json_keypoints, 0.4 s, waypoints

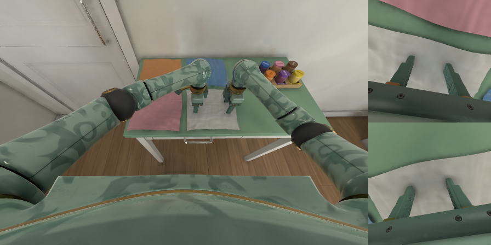R 502 -223 839, 0 -1 -100, -100 -1 0, 59. L 499 -56 845, 1 0 -100, 100 1 1, 56. Base. Head 0 62. Camera 131 0 1353, 47 0 -88, 0 -100 0
{"right": {"points": [502.0, -221.2, 959.3, 541.3, -222.4, 839.2, 461.9, -223.0, 839.4]}, "left": {"points": [498.1, -55.7, 965.3, 537.0, -55.7, 845.6, 461.0, -56.8, 845.0]}, "base": [0.0, 0.0, 0.000], "head": [-0.001, 1.081]}

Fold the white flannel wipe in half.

{"right": {"points": [502.3, -221.2, 953.0, 541.8, -222.4, 833.0, 462.4, -223.0, 833.1]}, "left": {"points": [497.9, -55.1, 958.9, 536.7, -55.2, 839.1, 460.7, -56.3, 838.6]}, "base": [0.1, -0.2, -0.001]}
